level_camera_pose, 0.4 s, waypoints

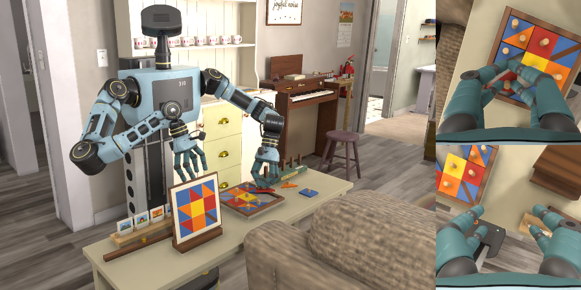R -81 473 1134, 33 93 -15, -43 0 -90, 69, tips 19 -43 131, 19 43 131, -19 43 131, -19 -43 131. L 159 544 1197, -19 92 -34, -88 0 48, 0, tips 19 6 130, 19 -7 130, -19 -14 131, -19 10 131. Base. Camera 1407, 0 31 95, 100 0 0
R480618533533593485457500410069t500500500i500500500m500500500r500500500 L540636549481592466412500548000t500500500i500500500m500500500r500500500 B500500500

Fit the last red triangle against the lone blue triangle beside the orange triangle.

Rm500501500 L534637544475592470423500563000t500498499i500504499m500505499r500494498
